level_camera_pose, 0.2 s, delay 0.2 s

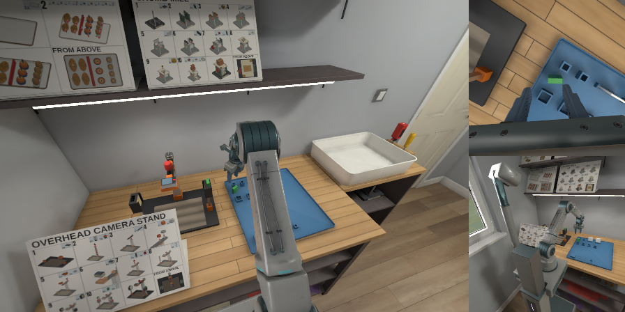R -9 643 693, -12 99 9, 61 1 79, 47. Base. Camera 775, 0 59 81, 100 0 0
R498661423488599509561501579047 B500500500

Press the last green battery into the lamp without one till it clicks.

R501675426490599509569500573047
